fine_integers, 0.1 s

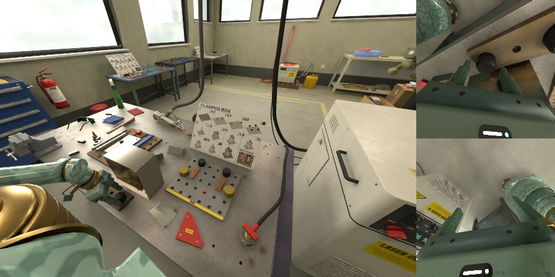R 267 -480 252, -1 0 -100, -91 42 1, 110. L 214 553 51, 28 -20 -94, 57 82 0, 64. Base. Head 33 37. Camera 151 48 606, 67 44 -60, 55 -84 0
26653,-47998,25166,16868,-26404,-128,11000,21439,55314,5065,8442,26784,-1502,6439,0,0,0,5802,6455

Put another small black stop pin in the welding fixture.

26667,-47998,25171,16867,-26403,-124,11000,21455,55315,4033,8453,26790,-1476,6439,-2,-11,0,5802,6455
